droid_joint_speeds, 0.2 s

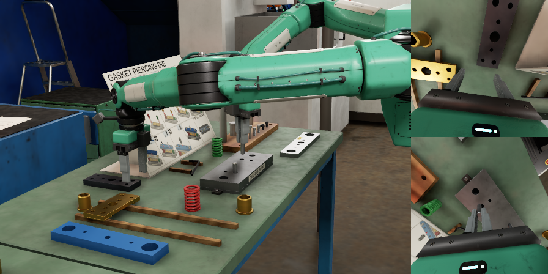R joints 104 23 -117 102 -82 67 14, 559 -70 90, 0 0 -100, -87 50 0, 10. L joints 87 26 -100 62 -87 78 -144, 748 211 53, 0 0 -100, 0 -100 0, 70. Torso joints 652. Base. Camera -13 1347 513, 42 -87 -26, -90 -43 -3

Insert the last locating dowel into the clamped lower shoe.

[-0.04, -0.13, 0.02, -0.05, -0.01, -0.01, 0.09, 1.00, 0.00, 0.00, 0.00, 0.00, 0.00, 0.00, 0.00, 0.36, -0.001, 0.000, 0.000, 0.00]
